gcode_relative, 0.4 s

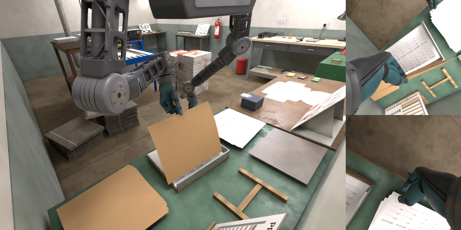R 183 -218 858, -82 2 -57, 56 -11 -82, 8, tips 15 31 124, 16 63 125, 6 44 74, -10 40 66. L 40 70 1094, -85 8 -52, -53 -4 85, 0, tips 15 -40 125, 16 -54 126, 6 -44 66, -10 -41 59. Base. Camera -438 484 1465, 67 -53 -51, -64 -77 -4

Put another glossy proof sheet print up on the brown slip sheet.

T1 G91 G1 X-7.6 Y-0.7 Z0.0 A0.0 B0.0 C0.0 S2.6
T1 M100 (thumb) 0.0 2.9 0.0
T1 M100 (index) 0.1 -4.3 0.0
T2 G91 G1 X-5.0 Y-17.6 Z-11.4 A-0.4 B-2.7 C0.0 S0.0
